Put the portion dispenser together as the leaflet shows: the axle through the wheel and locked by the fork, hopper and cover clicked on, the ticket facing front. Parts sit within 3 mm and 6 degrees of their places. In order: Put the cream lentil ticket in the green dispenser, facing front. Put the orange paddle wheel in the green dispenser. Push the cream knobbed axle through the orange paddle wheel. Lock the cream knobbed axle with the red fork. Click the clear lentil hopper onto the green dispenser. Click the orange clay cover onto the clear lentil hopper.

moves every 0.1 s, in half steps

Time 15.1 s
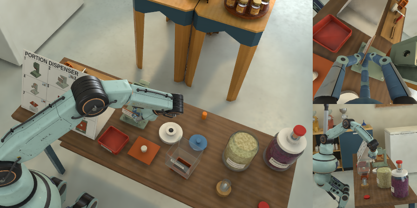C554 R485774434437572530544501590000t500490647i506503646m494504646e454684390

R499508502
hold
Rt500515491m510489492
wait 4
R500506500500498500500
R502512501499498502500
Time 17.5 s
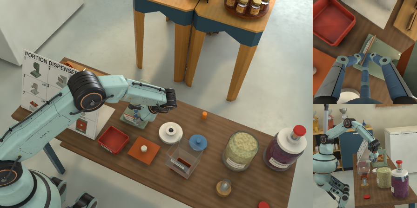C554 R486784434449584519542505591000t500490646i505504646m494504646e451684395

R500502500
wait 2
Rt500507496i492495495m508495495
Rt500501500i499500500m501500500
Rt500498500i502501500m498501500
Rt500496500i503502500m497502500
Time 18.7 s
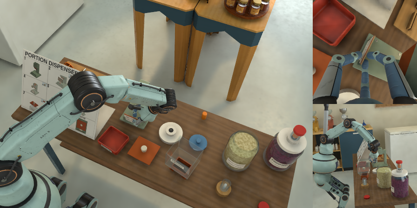C554 R486784434449584519542505591014t500484646i512508646m488508646e451684395

Rt500501500m499500500
hold
hold
R503494499t500499500i502501500m498501500
R508486498
R517474494
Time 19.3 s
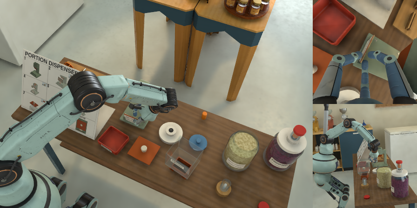C554 R487782434449584519542505591017t500484646i514509646m486509646e451684394

R521460491501500498500t500499500
R518442487505500496500
R513428484508500493500
R503412481511500488500
R489402483514500483500
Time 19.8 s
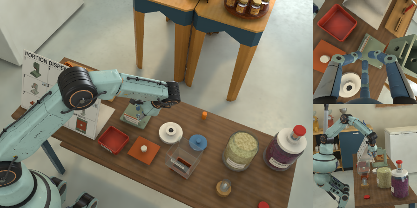C554 R491763430456586525542495591019t500483646i515509646m485509646e447673389

R479398488517502482500
R473394494517502482500
R466396504516502484500
R457404513516502484500
R448412524514502483500
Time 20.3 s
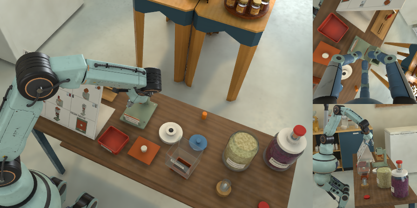C554 R481736431472587540541474587019t500483646i515509646m485509646e426650381

R442418534513502484500
R434430546510502485500
R429444555509502487500
R424456563508504489500
R425468566507504488500
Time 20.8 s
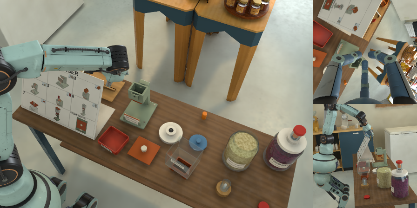C554 R463720446485586548539460583019t500483646i515509646m485509646e402639376

R425478570504504489500
R424488572503504490500
R422498576502504492500
R424504577499504493500
R425512578498502492500
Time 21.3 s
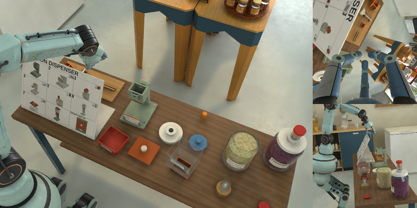C554 R442719466495587549539456581019t500483646i515509646m485509646e392636373

R424518579497502494500
R427524579493504496500
R429530580493504496500
R433536577490504497500
R431540576488504498500
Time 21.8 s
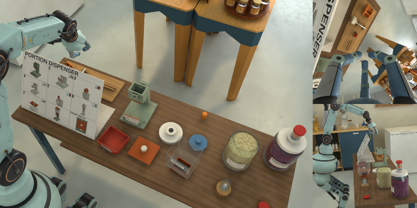C554 R423727487501591542540461583019t500483646i515509646m485509646e393639383

R433544575487504499500
R436548574487502499500
R438554571484502500500
R439562569481502501500
R446568566481502501500
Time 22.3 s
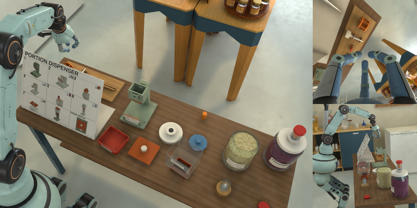C554 R406741506502596526542475587019t500483646i515509646m485509646e392651406

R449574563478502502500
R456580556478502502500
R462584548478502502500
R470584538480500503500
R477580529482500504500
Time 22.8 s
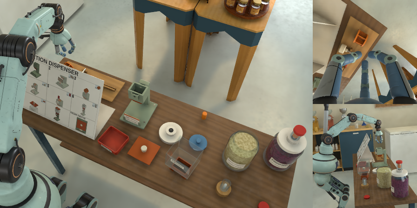C554 R395764519501600506543495590019t500483646i515509646m485509646e389675430

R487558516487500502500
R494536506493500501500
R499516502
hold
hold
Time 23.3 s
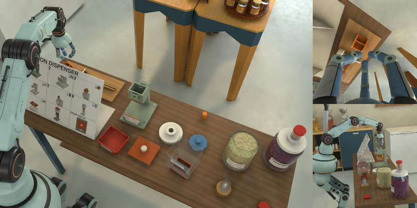C554 R394771520500600501544499590019t500483646i515509646m485509646e388686436

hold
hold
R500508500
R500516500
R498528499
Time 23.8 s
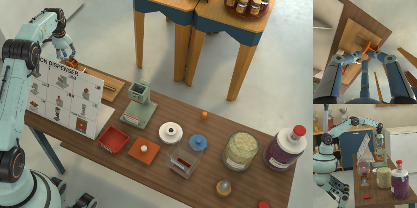C554 R394773520500600501544499590019t500483646i515509646m485509646e388686437

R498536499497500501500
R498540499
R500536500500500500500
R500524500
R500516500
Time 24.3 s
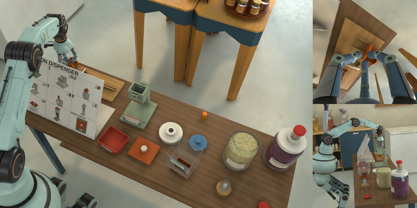C554 R394780520500600500544500590018t500483646i515508646m486508646e388690438

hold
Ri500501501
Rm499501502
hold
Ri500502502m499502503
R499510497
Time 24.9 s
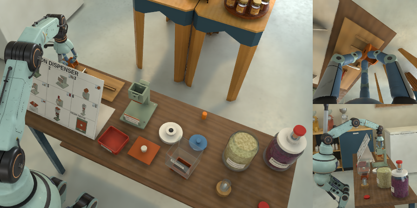C554 R394780520500600501544499590017t500483646i515508646m486507646e388690438

R499504497
R500492500m498502502
R501476503
R504462509500502500500m499501500
R508458518500504500500i500499499m501500499
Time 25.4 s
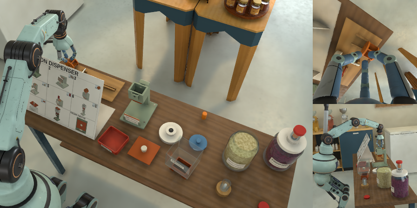C554 R394774522500600500544500590019t500483646i515509647m484509648e388689438

R514468528500504500500
R518480533500506500500m501499499
R516490529
R512498525500504500500
R507504516
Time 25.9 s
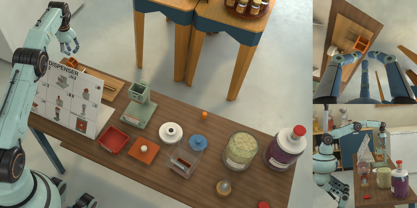C554 R398770528500600500548500588018t500483646i514508646m486509647e389702442

R504506509
R503502504
hold
hold
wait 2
R500508500
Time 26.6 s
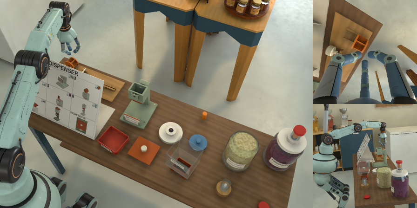C554 R399771530500600500548500588018t500483646i514508646m486509647e389706443

R500516500500502500500
R501528498
R501536498
R500536500
R500532500
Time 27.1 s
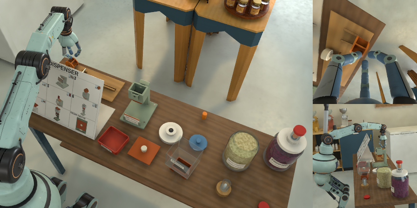C554 R399778529500600500549500587018t500483646i514508646m486509647e389707444

R500524500
R500516500
hold
hold
hold
Rt500505500i496498500m505497500
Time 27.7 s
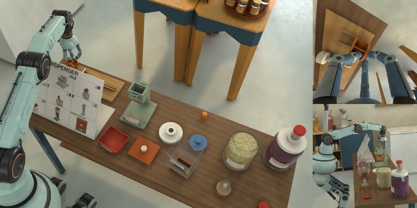C554 R399782529500600500549500587018t500483646i514508646m486509647e389708444

hold
Rt500505500i496498500m505497500
Rt500505500i496497500m505497500
Rt500499500i496497500m501499500
Rt500499500i495497500
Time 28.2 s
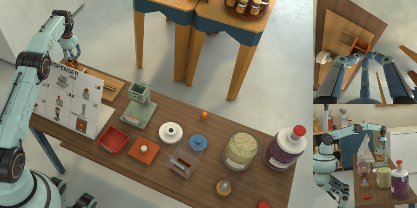C554 R399782529500600500549500587008t500488647i510506647m491506648e389708444

Ri494496499
Rt500507497i494496496m508495496
Rt500513494i490493492m514492492
Rt500516492i487491489m517490489
Rm516490489
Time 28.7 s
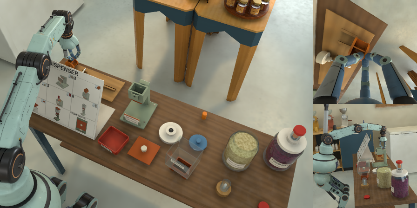C554 R399782529500600500549500587002t500489647i506504646m494505646e389708444

hold
Ri487491491
Rm514490490
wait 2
R500494500
R502486501
R505474503503500499500
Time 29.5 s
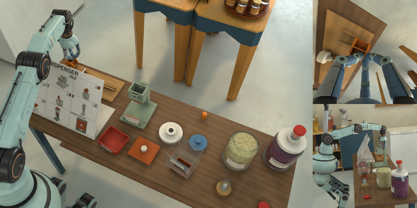C554 R399781529500600500549500587001t500489646i506504646m495505646e389708444

R511462504506500497500
R523452504512500495500i488491492m515489489
R531450501516500493500
R540452494518500492500
R544456486519500490500
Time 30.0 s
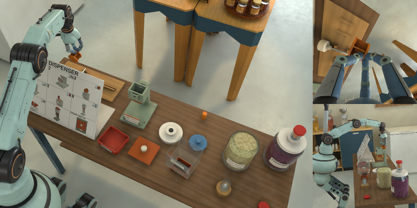C554 R406769530505599512549487586001t500489646i506504646m495505646e392691438

R551458473520500488500
R556456465522498489500
R557456454522498489500
R561456447523500487500
R565456440522500489500
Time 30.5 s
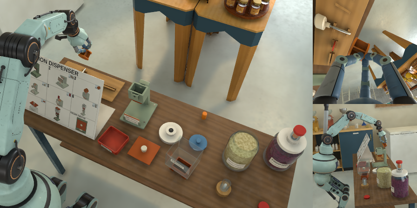C554 R419758522514594530546467583001t500489647i506504646m495505646e396666422

R570456436519500490500
R571458434514500492500
R572458432511498492500
R570462431507498495500
R571462429505500496500
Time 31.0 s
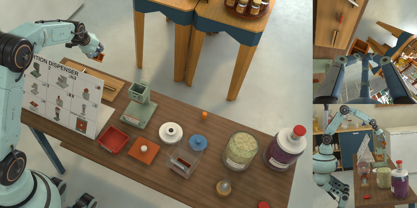C554 R440746503521587545541450576001t500489647i507504646m495505646e400650403

R572462428501500498500i489491492m514488489
R571464429497500501500
R571466429492500502500
R572466428486500504500
R571468429483500506500
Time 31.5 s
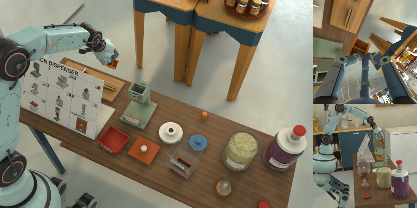C554 R460736483520589542541454578001t500489647i507504646m495504646e403645392

R574470429480498507500
R573474430476498510500
R573480430475500512500
R573488433474500511500
R570498438474500511500
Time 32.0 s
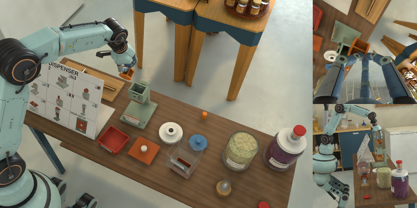C554 R477730465512596526543472586001t500488647i507504646m495504646e411647391

R560512453476500510500
R544522470480500507500
R526522487488500505500i490491493m514487488
R511516497495500502500
R502508501
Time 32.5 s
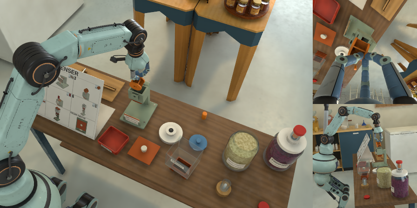C554 R489734456505599509544490589001t500488647i507504646m495504645e421654396

hold
hold
hold
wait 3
R503502499500502500500
R503506499500504500500
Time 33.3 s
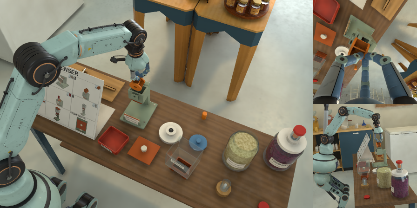C554 R490734456505599509545490589001t500488647i507504646m495504645e421655396

R503510499500506500500
R503512499501508498500
R501512498
R497510496498502499500
R499510497496500503500i491491494m514487488
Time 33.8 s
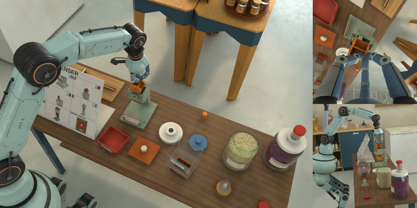C554 R490737455506599508549490587001t500488647i507504646m495504645e421655396

R501512503494500503500
R503514506490500506500
R506514510487500507500
R506514510485500506500
R504512509485500506500
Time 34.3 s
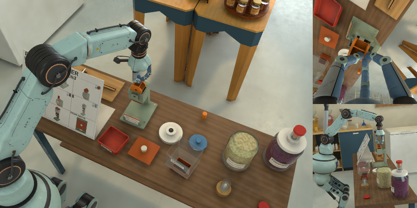C554 R491741457501600498549502587002t500488647i507504646m495504645e426661401

R502510508490500506500
R502508505494500503500
R501504503
hold
hold
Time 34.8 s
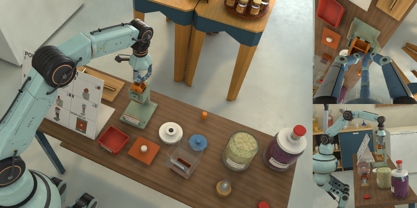C554 R491742458499600494549506587001t500488647i507504646m495504645e428666404

R500512500
R500526500
R500530500
R500528500
R500518500t500515492i491492494m513486488
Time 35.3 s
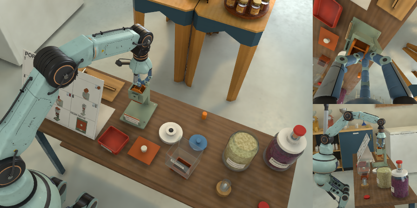C554 R491749458499600494549506587001t500488647i507504646m495504645e429667405

hold
hold
Rt500512494i493494496m511490492
Rt500504498i498498498m504496497
Rt500499500i501500500m499500500
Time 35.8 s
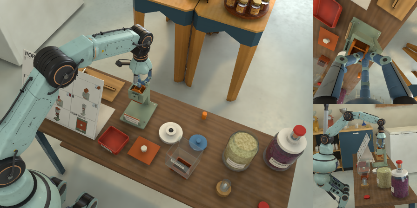C554 R491749458499600494549506587003t500487647i507504646m495505646e429667405

Rt500497500i503502500m497502500
Rt500496500i505502500m496502500
Rt500493499i509505500m492504500
Rt500495500i510506501m492504501
Rt500498500
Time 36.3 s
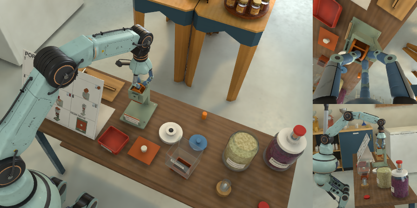C554 R491749458499600494549506587020t500480647i516509646m487509646e429667405

Rt500501500m496501501
Ri503502501
Ri500500501m497500501
Ri498499500
hold
Rt500496500i502501500m493503501
R500494500
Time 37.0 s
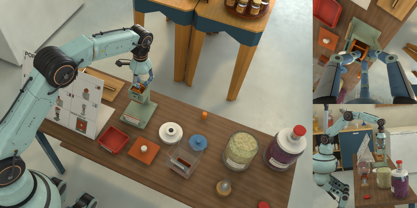C554 R491749458499600494549506587023t500480647i518510647m484509646e429667405

R502484501m493504500
R501470507503498499500m498502500
R500462516507498495500m501500500
R494464531516494491500m502499500
R484470546524490486500
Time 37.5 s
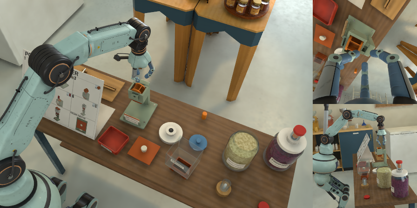C554 R490741463504600502546496589031t500477647i520511647m479512647e427664404

R467484555528490483500
R452498558530488482500
R439512558529486480500
R427520554529486480500
R416526552527486480500
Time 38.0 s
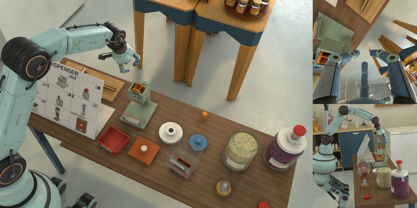C554 R475742480519594530532465588031t500477647i520511647m480511647e413653399

R411532549522484480500
R409538546516484484500
R403542543509484487500
R404544538502484492500
R405546537495484497500
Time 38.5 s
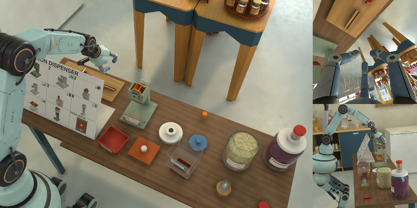C554 R450753492525588541514455588031t500477647i520511647m480511647e403649400

R405550532486484501500
R407550529479484505500
R408552522475484509500
R413552516471484511500
R420550509470486513500
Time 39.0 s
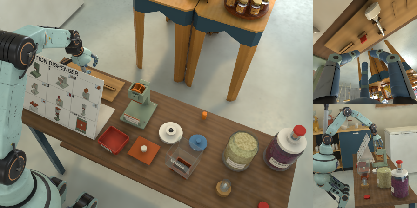C554 R425767497514596523502476597031t500477647i520511647m480511647e398657412

R428550499469486515500
R440546490470488518500
R451542485472488517500
R467532484482492513500
R481520489489496508500
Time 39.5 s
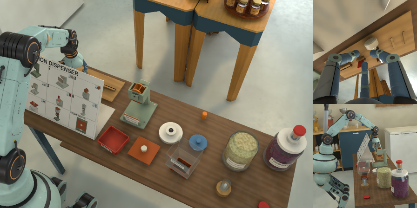C554 R411778494501600502494499600031t500477647i520511647m480511647e397666422

R492508493
hold
hold
hold
Rt500505501i504503500m504498501
Ri506504501
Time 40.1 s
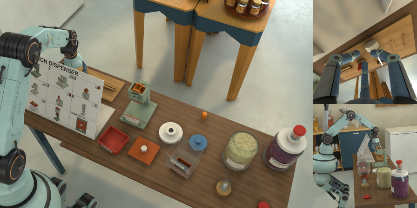C554 R410779493500600500494500600029t500479647i522513647m481511648e397667423

Rt500506500i506504501
Rt500506499i507504501m505497499
Ri506504501m505497499
Ri506504500
Ri506503500
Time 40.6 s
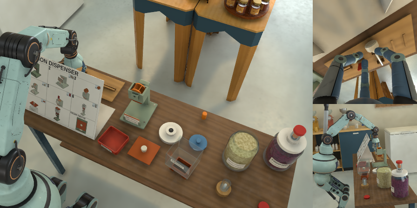C554 R410779493500600500494500600027t500486647i530518648m487507647e397667423

Ri506503500
Ri506503500m501500500
Ri506503500
Ri506503500
Ri506503499
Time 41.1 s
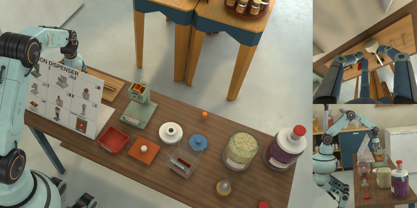C554 R410779493500600500494500600033t500486647i540523648m488507647e397667423

Ri508505499
R500506500500498500500i507505499
R499516502i506504499
R501526503499498502500i503502499
R501534503
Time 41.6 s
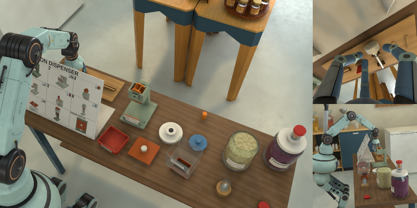C554 R410782493500600500493500600039t500486647i548528647m488507647e397669424

R501536503
R499534502
R500524500
R500516500
hold
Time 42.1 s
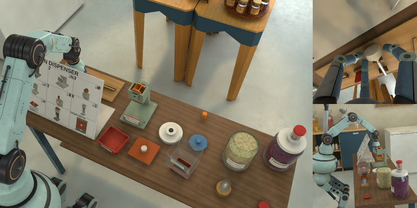C554 R410790494499600500492500600040t500486647i548528647m488507647e398673427

R500502500
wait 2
Rt500507499i491494500m506496499
Ri489494500
Rt500506499i490494500
Rt500505498i490494499m504498498
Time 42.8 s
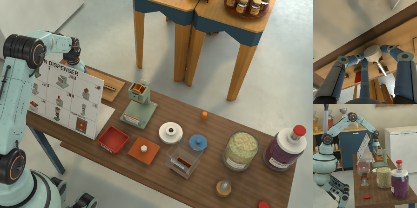C554 R410790494499600500492500600029t500491647i543525647m492504647e398673427

Rt500508498i489493499m506497497
Rt500510497m508496496
Rt500510496m510496495
Rt500510495m506497497
Rt500509494m503498498
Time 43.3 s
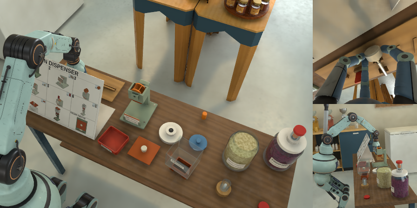C554 R410790494499600500492500600027t500494647i543526647m494504646e398673427

hold
hold
hold
R500492500
R500484500
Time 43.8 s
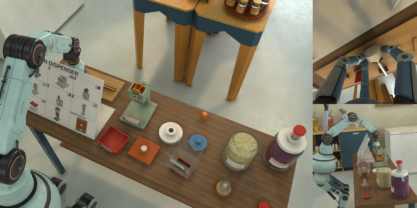C554 R410790494499600500492500600027t500494646i543526647m493505646e398673427

R500470500
R500462500
R500466500
R499478502
R500490500
